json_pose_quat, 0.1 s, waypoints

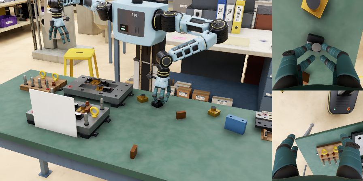R 302 -420 217, 0 0 -100, 0 100 0, 112, tips 19 -66 131, 19 66 131, -19 66 131, -19 -66 131. L 307 350 37, 0 0 -100, -100 -8 0, 22, tips 19 16 131, 19 -22 131, -19 -14 130, -19 15 130. Base. Camera 1420 997 717, -73 -53 -44, -59 80 1
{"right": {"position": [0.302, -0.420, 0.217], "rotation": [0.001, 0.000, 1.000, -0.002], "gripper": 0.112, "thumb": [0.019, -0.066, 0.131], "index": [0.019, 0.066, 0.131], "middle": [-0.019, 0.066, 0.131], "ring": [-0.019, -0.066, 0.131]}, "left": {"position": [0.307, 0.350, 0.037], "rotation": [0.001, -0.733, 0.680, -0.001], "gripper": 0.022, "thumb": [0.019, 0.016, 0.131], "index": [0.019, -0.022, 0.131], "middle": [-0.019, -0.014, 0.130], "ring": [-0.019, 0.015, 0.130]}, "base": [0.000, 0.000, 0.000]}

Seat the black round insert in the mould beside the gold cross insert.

{"right": {"position": [0.303, -0.421, 0.217]}, "left": {"rotation": [-0.001, -0.734, 0.680, 0.002], "gripper": 0.004, "thumb": [0.019, 0.006, 0.127], "index": [0.019, -0.006, 0.126], "middle": [-0.019, -0.004, 0.126], "ring": [-0.019, 0.004, 0.126]}, "base": [0.000, -0.001, 0.000]}
